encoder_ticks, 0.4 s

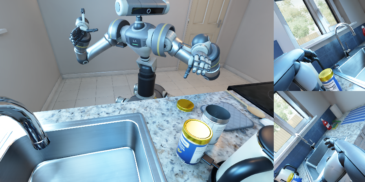R joints 67 36 -8 138 -114 74 -70, 551 -74 1202, 8 99 -12, 98 -10 -17, 81, tips 13 -31 89, 18 110 89, 3 110 91, -11 111 88, -26 105 71. L joints 4 58 56 137 50 -68 44, 532 437 1124, 63 -3 -77, -73 -37 -58, 81, tips 13 19 99, 18 -98 99, 3 -99 100, -11 -99 97, -23 -97 79. Torso joints 170. Camera 1014 513 1343, -71 -44 -55, -54 84 2
2811,2458,1956,3619,756,2890,1250,81,13,-31,89,18,110,89,3,110,91,-11,111,88,-26,105,71,2089,2710,2685,3607,2622,1272,2553,81,13,19,99,18,-98,99,3,-99,100,-11,-99,97,-23,-97,79,170

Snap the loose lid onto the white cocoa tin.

2811,2458,1956,3620,756,2890,1250,81,12,-31,89,18,110,89,3,110,91,-11,111,88,-25,105,69,2017,2686,2710,3605,2690,1308,2333,81,13,20,98,17,-98,99,3,-98,100,-11,-99,97,-24,-96,79,170
